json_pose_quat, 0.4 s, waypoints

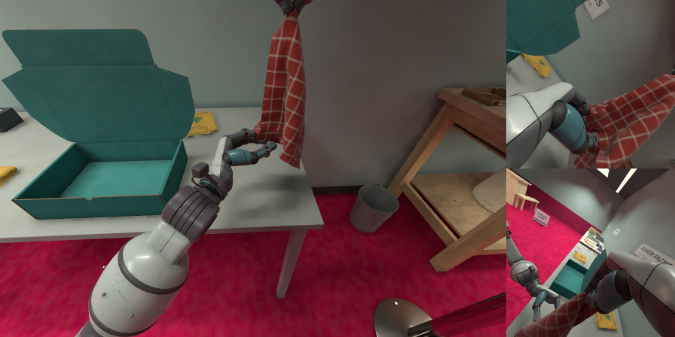R 703 -122 472, 3 25 -97, 9 96 25, 0, tips 20 53 151, 29 69 154, 5 67 153. L 668 -77 198, 34 -94 3, -94 -34 -1, 25, tips 21 -36 152, 30 -81 154, 6 -83 154. Base. Head -5 42. Camera 248 -8 490, 74 -7 -67, -9 -100 0
{"right": {"position": [0.703, -0.122, 0.472], "rotation": [0.007, 0.049, 0.991, 0.128], "gripper": 0.000, "thumb": [0.020, 0.053, 0.151], "index": [0.029, 0.069, 0.154], "middle": [0.005, 0.067, 0.153]}, "left": {"position": [0.668, -0.077, 0.198], "rotation": [0.409, 0.569, -0.401, 0.590], "gripper": 0.025, "thumb": [0.021, -0.036, 0.152], "index": [0.030, -0.081, 0.154], "middle": [0.006, -0.083, 0.154]}, "base": [0.000, 0.000, 0.000], "head": [-0.089, 0.734]}

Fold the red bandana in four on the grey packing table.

{"right": {"thumb": [0.025, 0.075, 0.142], "index": [0.029, 0.051, 0.147], "middle": [0.006, 0.061, 0.150]}, "left": {"position": [0.668, -0.077, 0.203], "gripper": 0.028, "thumb": [0.021, -0.033, 0.153], "index": [0.030, -0.083, 0.154], "middle": [0.006, -0.082, 0.154]}, "head": [-0.090, 0.732]}
